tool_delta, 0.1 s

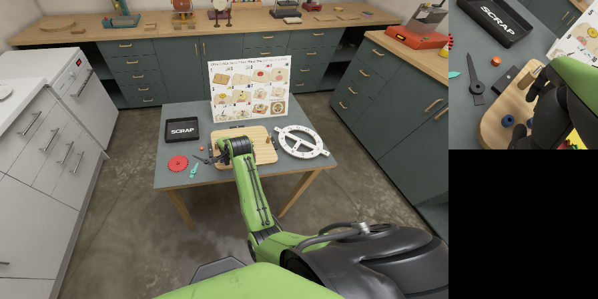R -4 620 442, -1 100 3, -32 -4 95, 22, tips 17 21 107, 17 72 108, 6 43 74, -10 40 66. Base. Camera 669, 0 79 61, 100 0 0

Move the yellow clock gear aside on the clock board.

R466516478501500512499t500500500i500500500m500500500r500500500 B500500500
